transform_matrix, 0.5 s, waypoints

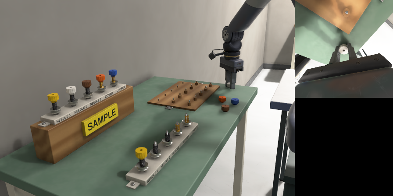R 438 -270 12, 0 0 -100, 75 -66 0, 25. Base. Camera 123 930 410, 50 -80 -35, -86 -51 -5
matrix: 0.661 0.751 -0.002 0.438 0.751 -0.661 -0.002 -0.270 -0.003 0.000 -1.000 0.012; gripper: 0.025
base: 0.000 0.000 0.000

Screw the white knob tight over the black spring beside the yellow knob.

matrix: 0.457 0.890 0.000 0.438 0.890 -0.457 -0.003 -0.229 -0.002 0.001 -1.000 0.043; gripper: 0.019
